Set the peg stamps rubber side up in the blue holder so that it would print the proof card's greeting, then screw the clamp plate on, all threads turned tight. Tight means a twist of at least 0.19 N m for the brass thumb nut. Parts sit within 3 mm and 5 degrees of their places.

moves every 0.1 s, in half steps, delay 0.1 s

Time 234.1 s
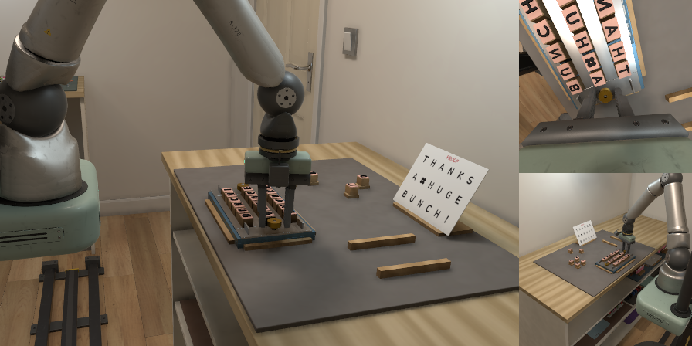C519 R509599465500600500600500505033e451472456

R500500500500398500497e496512457
R500500500502398499497
R499500498502412499496
R500500500500484500500
R500500500500562500474
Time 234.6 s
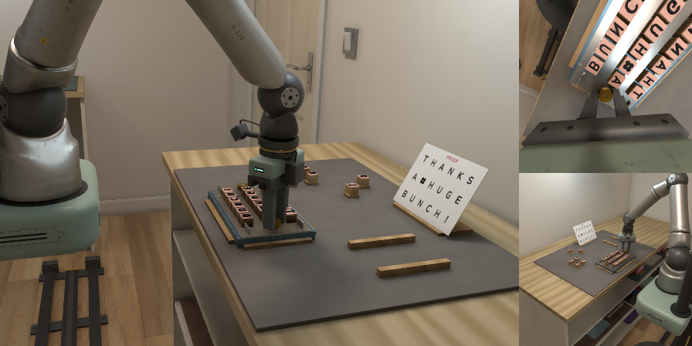C519 R509599465500600501555500583026e450475445

R501500502500598500500
R500500500500604500500
R500500500500604500500
R500500500500604500490
R500500500500604500490
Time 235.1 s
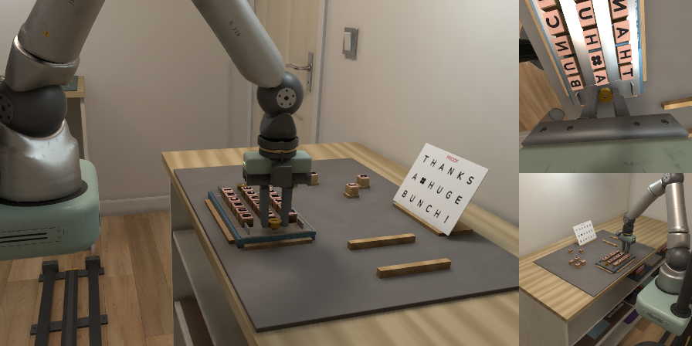C519 R509599465500600501598500519024e451472453

R500500500500588500497
R500500500500516500500
R500500500498438501506
R500500500500402500500
R500500500500396500500
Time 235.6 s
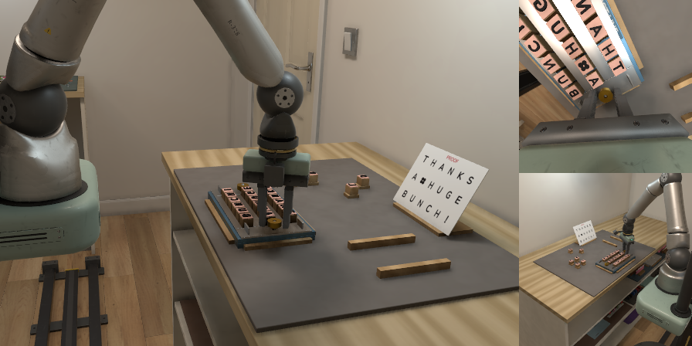C519 R509599465500600500600500495031e451471457

R499500498500396500500
R500500500500396500500
R502500499500398500500
R500500500500412500495
R500500500500484500500
